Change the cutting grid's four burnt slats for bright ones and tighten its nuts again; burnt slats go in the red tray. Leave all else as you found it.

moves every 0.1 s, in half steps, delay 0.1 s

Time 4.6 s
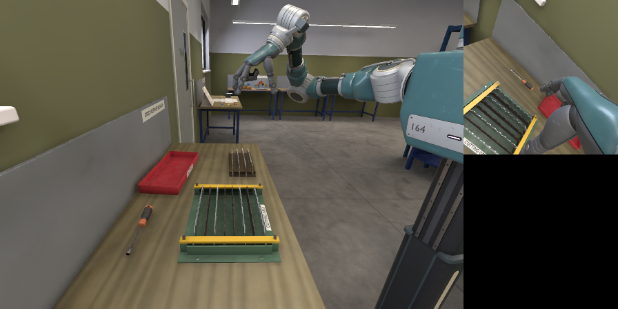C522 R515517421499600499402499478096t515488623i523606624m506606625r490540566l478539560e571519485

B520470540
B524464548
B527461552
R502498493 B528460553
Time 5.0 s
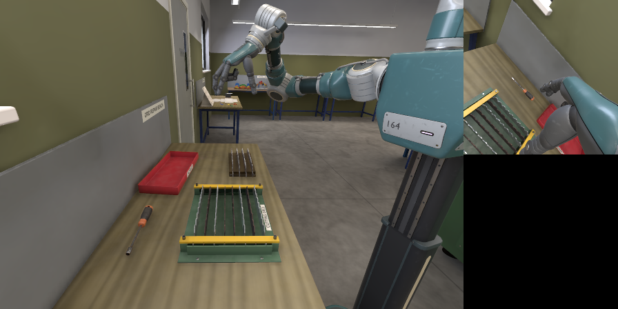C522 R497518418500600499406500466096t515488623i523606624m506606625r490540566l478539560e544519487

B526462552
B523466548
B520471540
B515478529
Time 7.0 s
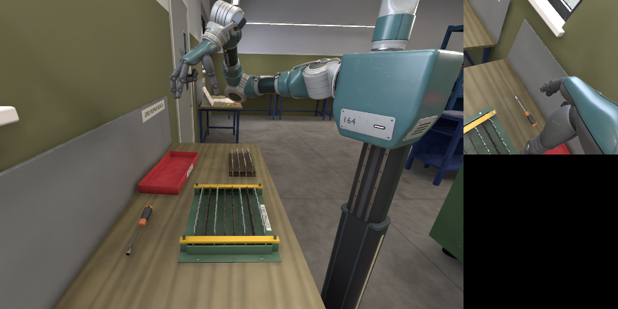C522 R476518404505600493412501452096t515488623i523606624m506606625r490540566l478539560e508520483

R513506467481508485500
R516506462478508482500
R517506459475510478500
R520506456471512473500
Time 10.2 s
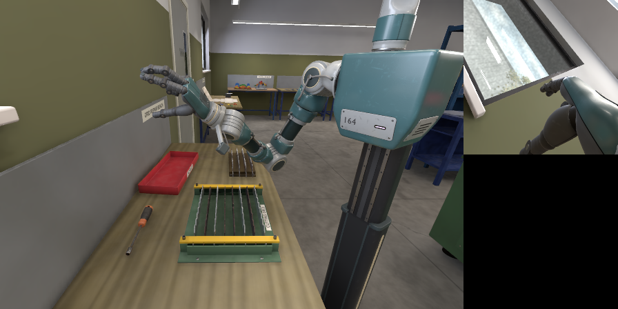C522 R451524385401513496489407465096t515488623i523606624m506606625r490540566l478539560e545586447

R493562546443528450500e528516460
R495552541451530456500e513510461
R501540537458530463500e501506460
R503538530461530468500e493504462
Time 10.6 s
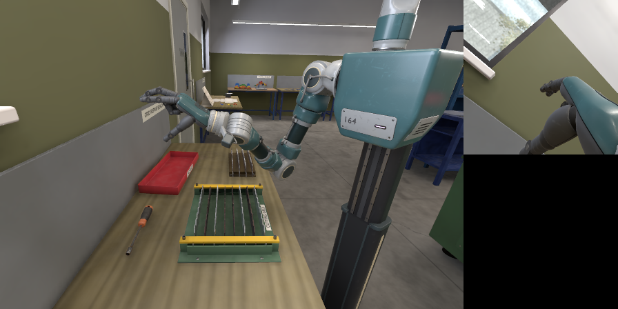C522 R450536394409541505459409501096t515488623i523606624m506606625r490540566l478539560e549589439

R504542522466528468500e487500464
R505552509467524466500e482498468
R502568493468520462500e477496471
R499584475472516456500e472492477
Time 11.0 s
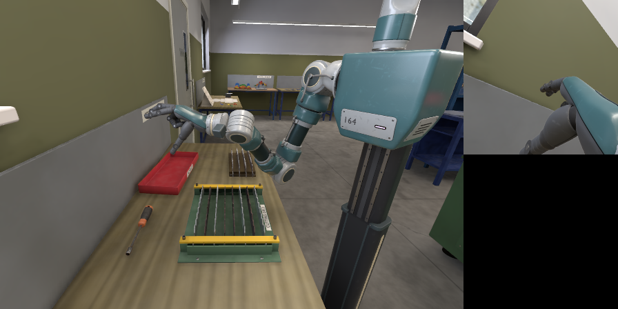C522 R451549396424565506440427532096t515488623i523606624m506606625r490540566l478539560e546589432

R497598463476512453500e469488480
R500608458479510452500e466488485
R507608460485510450500e466488489
R513600467490510451500e466486489
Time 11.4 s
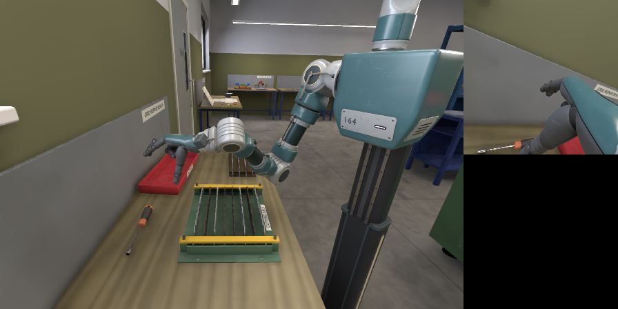C522 R452573387452588499423458547096t515488623i523606624m506606625r490540566l478539560e539586429

R519588473491512457500e468486491
R523576479494512460500e472488491
R523562487498512465500e475488493
R524552491501512468500e477488494
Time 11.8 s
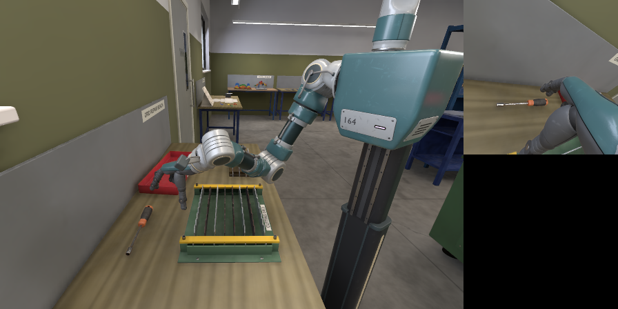C522 R457591382480598497418485556096t515488623i523606624m506606625r490540566l478539560e534584427

R524542495501512475500e482490495
R520532498502510479500e484492496
R517524501503508482500e486492496
R513516500502506487500e491494497
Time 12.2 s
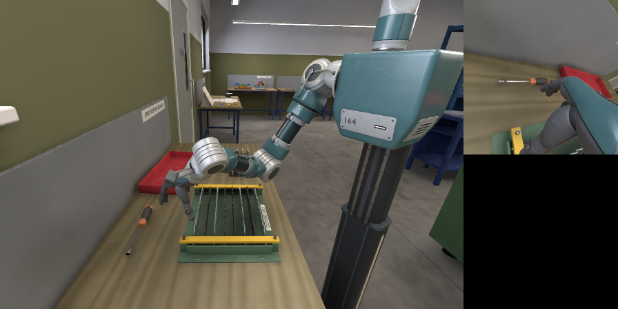C522 R461599382497600500421497562096t515488623i523606624m506606625r490540566l478539560e530582426

R510508499e493496498
R506502498499502498500
R504500499
R504500499500500500500
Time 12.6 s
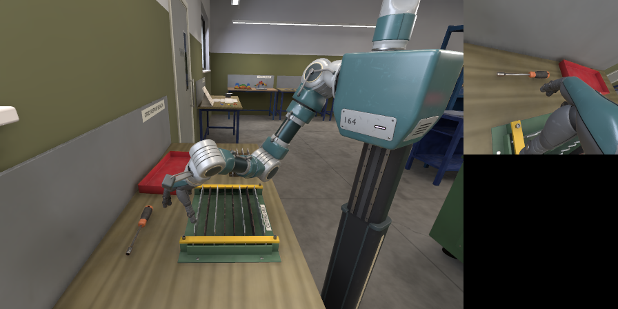C522 R462600381500600500423500563096t515488623i523606624m506606625r490540566l478539560e530582426

hold
R502498499
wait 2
R504496499
R506496498
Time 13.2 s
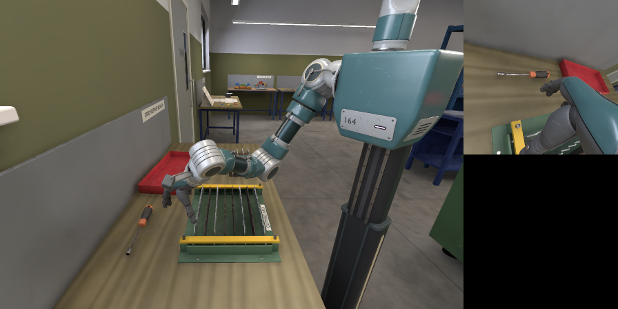C522 R462600381500600500422500563096t515488623i523606624m506606625r490540566l478539560e530582426

hold
hold
hold
R502508499500496500500t500505501i500491501m500494500
R504518499500494500500t500511501i500486501m500489500
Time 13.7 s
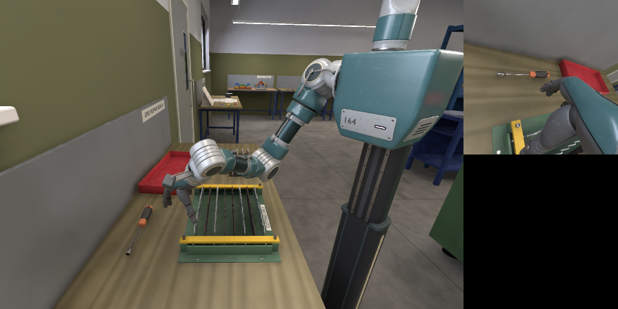C522 R463600381500600500422500563096t515488623i523605624m506606625r490540566l478539560e530582426

R504522501500492500500t500511501i500487500m500488500
R504522499500492500500t500513500i501489500m500488500
R504524499500492500500t500512500i501488500m500488500
R506528498500490500500t500512500i500487500m500488500
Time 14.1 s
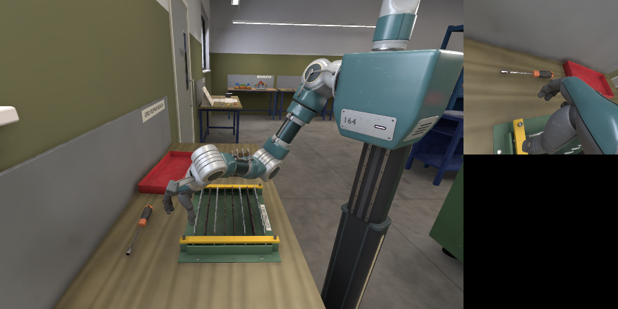C522 R463605381500600500419500558070t515503624i524587625m506591625r490540566l478539560e532583429

R506530500500488500500t500512500i500488500m500488500
R504532501500488500500t500511500i500488500m500488500
R504530499500490500500t500510500i500488500m500488500
R504528499500492500500t500509500i500495500m500488500
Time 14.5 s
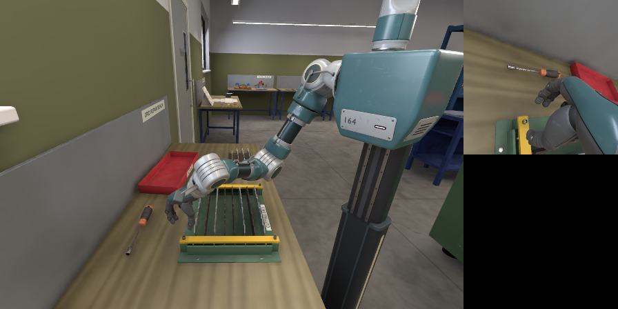C522 R463612381500600500414500551040t515518624i524571625m506575625r490540566l478539560e535584432

R504522499t500510500i500496500m500495500
R502518499t500503500m500496500
R502514499t500504500
R504514499t500506498i499496499m500495498r500500499l501500499
